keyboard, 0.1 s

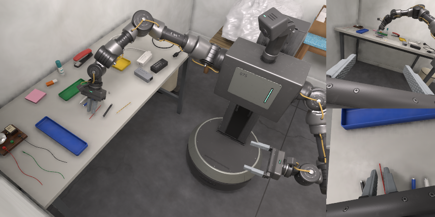R -319 931 727, -21 87 -46, -91 0 42, 16. L 388 853 453, -89 12 43, 44 -1 90, 110. Camera 969, 3 78 63, 100 -4 0

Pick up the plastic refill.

R> a1 f2 s2
